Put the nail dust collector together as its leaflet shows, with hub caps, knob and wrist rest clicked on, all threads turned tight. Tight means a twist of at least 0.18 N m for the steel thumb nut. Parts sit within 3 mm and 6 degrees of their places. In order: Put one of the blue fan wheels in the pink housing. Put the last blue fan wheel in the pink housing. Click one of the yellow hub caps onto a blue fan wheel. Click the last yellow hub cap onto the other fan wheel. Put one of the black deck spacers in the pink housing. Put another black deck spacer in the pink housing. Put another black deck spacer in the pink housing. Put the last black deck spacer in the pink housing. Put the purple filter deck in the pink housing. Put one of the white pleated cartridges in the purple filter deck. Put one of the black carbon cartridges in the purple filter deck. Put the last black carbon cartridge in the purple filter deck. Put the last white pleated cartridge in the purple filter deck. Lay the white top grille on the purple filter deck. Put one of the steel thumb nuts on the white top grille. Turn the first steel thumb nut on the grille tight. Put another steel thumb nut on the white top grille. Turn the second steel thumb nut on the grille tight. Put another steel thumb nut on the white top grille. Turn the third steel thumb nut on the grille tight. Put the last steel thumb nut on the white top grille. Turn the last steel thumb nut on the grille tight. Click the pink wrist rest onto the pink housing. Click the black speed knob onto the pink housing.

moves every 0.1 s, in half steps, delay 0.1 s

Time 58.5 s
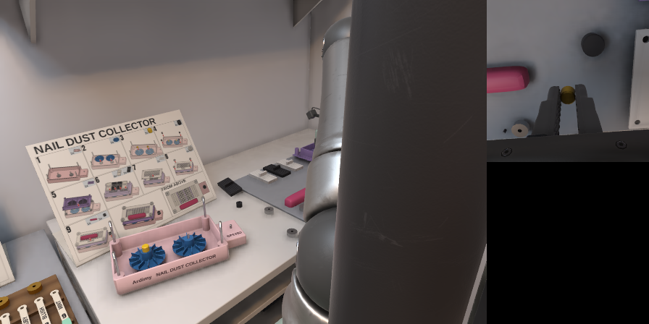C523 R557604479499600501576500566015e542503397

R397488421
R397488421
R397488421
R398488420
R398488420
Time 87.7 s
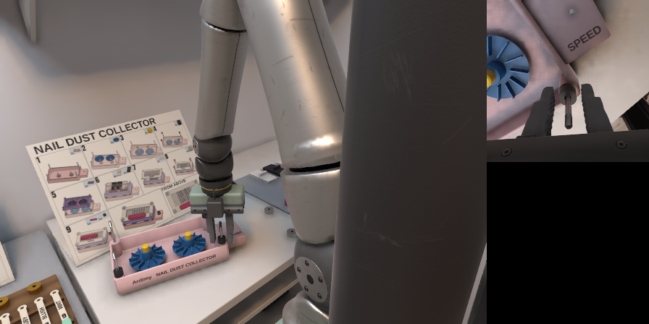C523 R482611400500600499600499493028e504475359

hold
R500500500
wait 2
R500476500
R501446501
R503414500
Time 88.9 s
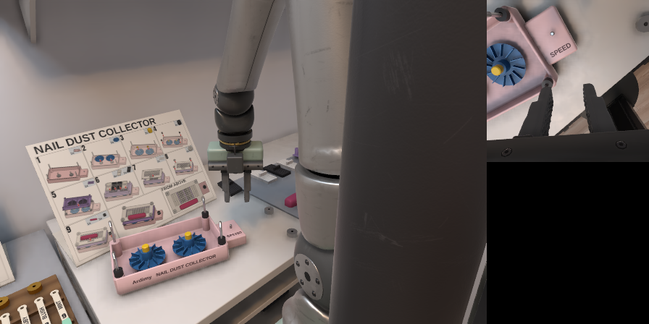C523 R497587409495600507600505504032e519467341

R610520563517480509500
R612522565518478507500
R608520563517478506500
R608520563518480505500
R610520563520480506500e557518554
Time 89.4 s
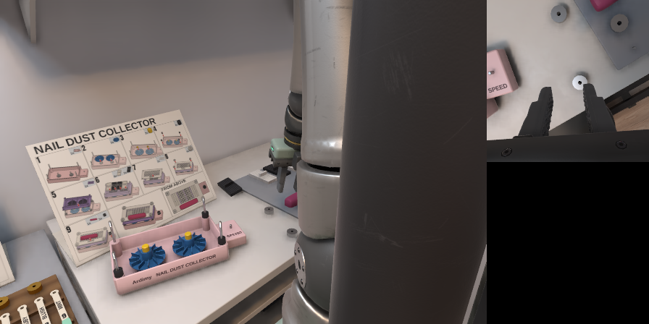C523 R528593426484597521596510524032e527470353

R610518563520478506500
R610518563521478505500
R606520562521480505500
R609520562521480505500
R608518563523480503500
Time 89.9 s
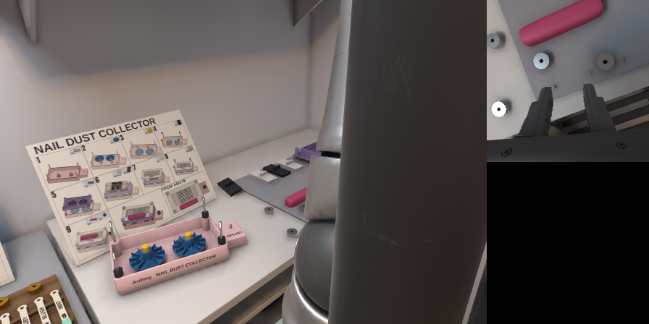C523 R559598443474590535589509545032e548479367

R608520563523480503500
R603524562521482502500
R588540551520486500500
R564552538516490502500
R538554522508494500500
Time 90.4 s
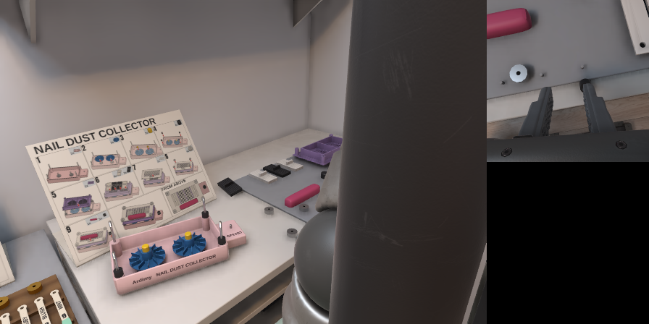C523 R584607457466582546581501558032e571495376

R513546510
R501526501
hold
hold
hold
R493514510500496500500
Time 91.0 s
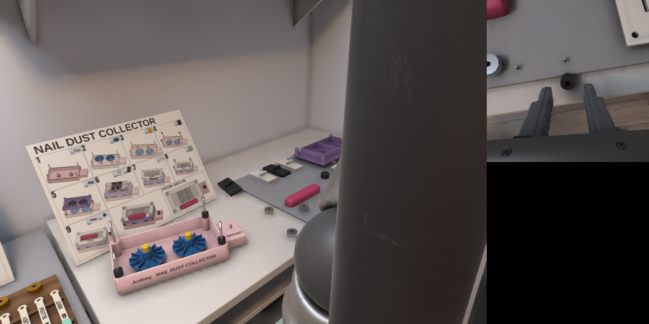C523 R586614459466582547581500559032e575500378

R487528518500492500500
R485534519500492500500
R488526514
R493514507
R497504503
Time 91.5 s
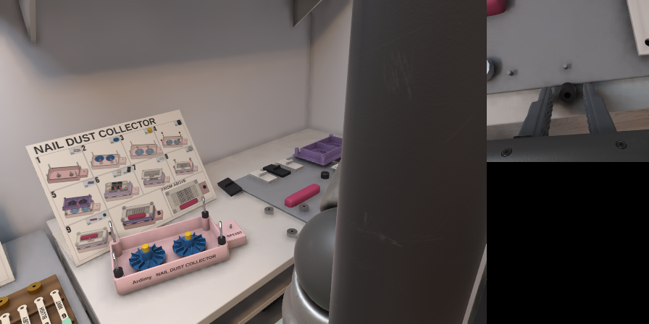C523 R583620462464582545578500563032e577506382

hold
R500500500500502500468
hold
hold
hold
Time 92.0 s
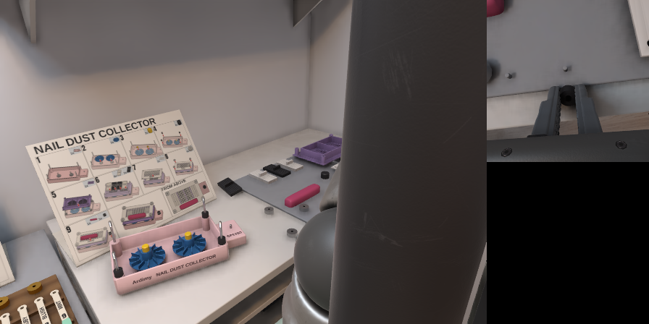C523 R583621463464582545578500562016e577506382

hold
hold
R500476500
R496448498
R475424491499498499500
R448416483496498498500
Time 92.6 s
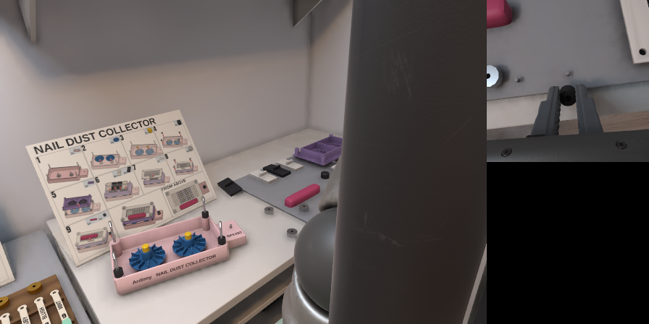C523 R581610462464582545578500563016e572498379

R416436470493500496500
R393464461490500493500
R382480458489498491500
R381486456489498491500
R384486457489498491500
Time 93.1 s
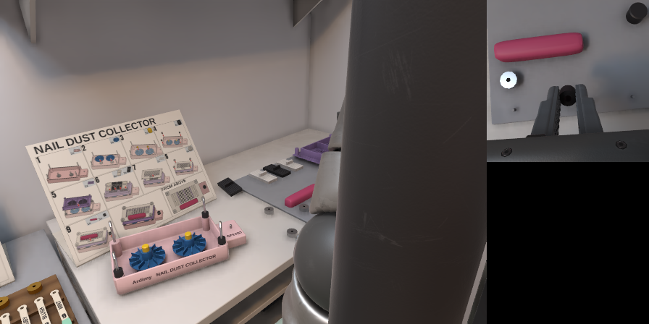C523 R552600452470587538578500563016e551482371

R381486456489498491500
R381486456489500491500
R381486456489500491500
R382486458492498491500
R381486456490498493500
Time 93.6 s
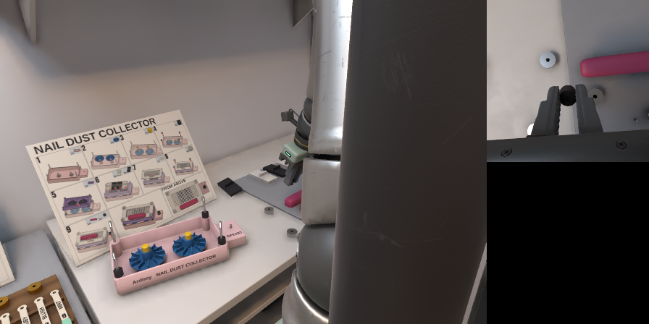C523 R519596440477593529577499564016e530474363

R381486456489500491500
R381486456489500491500
R381486456490500493500
R381484456490498493500
R379486455489498491500
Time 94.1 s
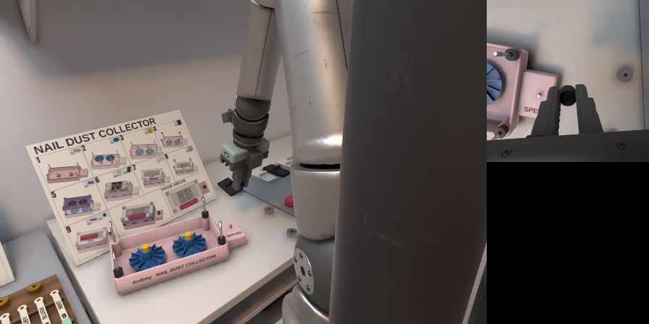C523 R486591429484597520576499565016e513472355

R381486456489500491500
R381486456490500493500
R381486456490500493500
R381484456490500493500
R381484456490498493500
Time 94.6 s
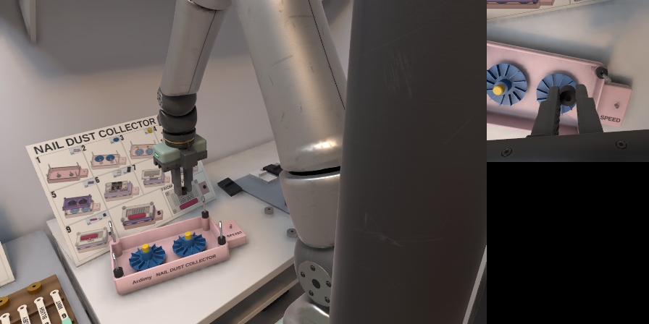C523 R452587417492599510576499565016e499474353

R381486456490498493500
R382490458490500493500
R392506460490500493500
R409522466492500494500
R442536480494500497500
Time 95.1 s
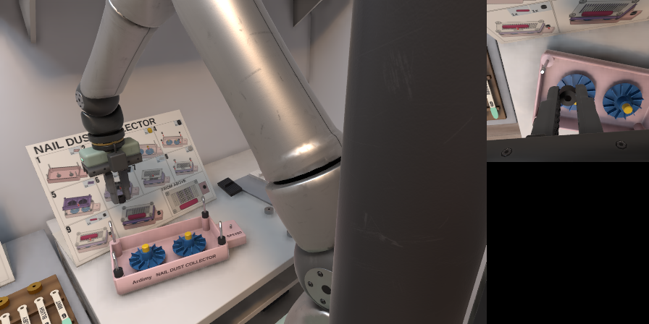C523 R422587406500600501576499565016e482482356

R475540491
R492526497
hold
hold
hold
hold
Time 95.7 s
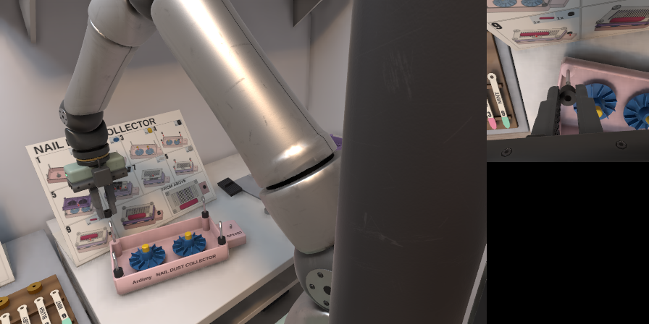C523 R418593405500600500576500565016e478485357

R500504500
R500510500
R500512500
R500510500
R500510500
R500512500
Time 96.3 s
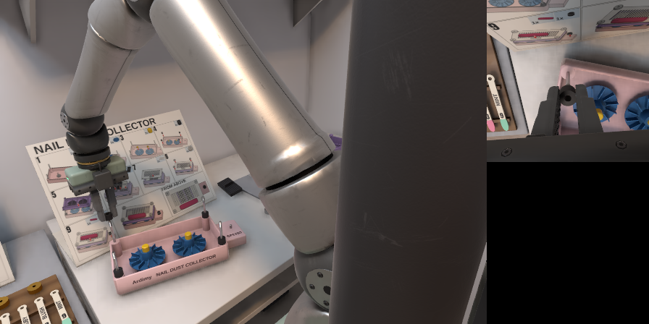C523 R418595405500600500576500565016e477486358

R501512499
R501510499
R500506500
hold
hold
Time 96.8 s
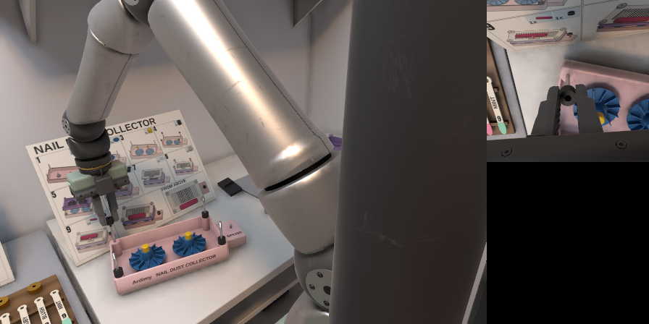C523 R418598405500600500576500565016e476487359

R500520500
R500542500
R500548500
R500540500
R500532500
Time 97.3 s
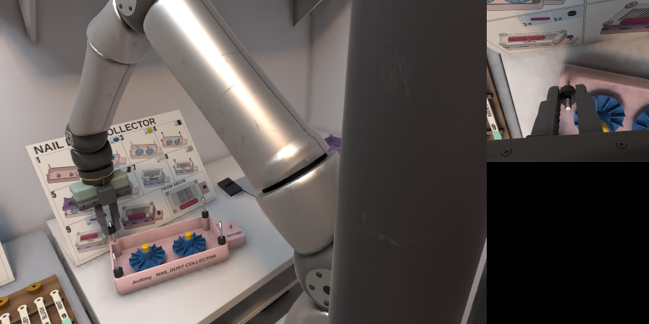C523 R419606405500600500576500565016e473491361

R500526500500500500512
R500514500
hold
R501500501
hold
